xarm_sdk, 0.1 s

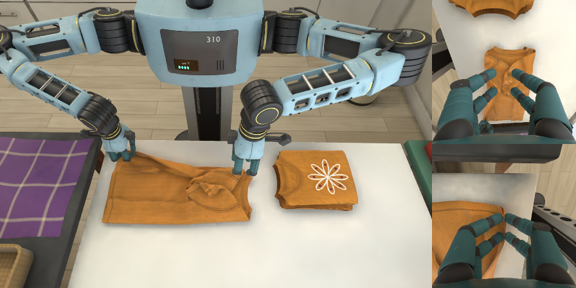R 287 -235 36, -13 0 -99, -99 0 13, 0, tips 19 -9 128, 19 7 128, -19 7 128, -19 -8 128. L 383 113 141, 6 -9 -99, 100 0 6, 24, tips 19 20 131, 19 -20 131, -19 -20 131, -19 20 131. Base. Camera 715 58 749, -54 -2 -84, -2 100 -1
right.set_servo_cartesian([286.9, -234.6, 36.0, 172.5, 0.1, -90.0])
right.set_gripper_position(0)
right.move_thumb(18.7, -8.7, 128.0)
right.move_index(18.6, 7.3, 128.0)
right.move_middle(-18.6, 7.4, 128.2)
right.move_ring(-18.6, -8.1, 128.0)
left.set_servo_cartesian([383.4, 113.0, 141.1, 176.8, 5.2, 89.7])
left.set_gripper_position(180)
left.move_thumb(18.6, 19.8, 131.0)
left.move_index(18.6, -20.0, 130.9)
left.move_middle(-18.6, -19.7, 131.0)
left.move_ring(-18.6, 19.7, 131.2)
base.move(0.0, 0.0, 0.0)

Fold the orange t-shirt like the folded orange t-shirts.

right.set_servo_cartesian([283.3, -235.0, 32.8, 171.7, 0.2, -90.0])
right.move_thumb(18.7, 7.4, 119.4)
right.move_index(18.6, -17.0, 112.2)
right.move_middle(-18.6, -17.1, 112.1)
right.move_ring(-18.6, 17.3, 112.0)
left.set_servo_cartesian([383.4, 113.2, 141.1, 176.8, 5.2, 89.7])
left.set_gripper_position(181)
left.move_thumb(18.6, 19.0, 131.0)
left.move_index(18.6, -20.1, 130.8)
left.move_middle(-18.6, -19.0, 130.9)
left.move_ring(-18.6, 19.8, 131.2)
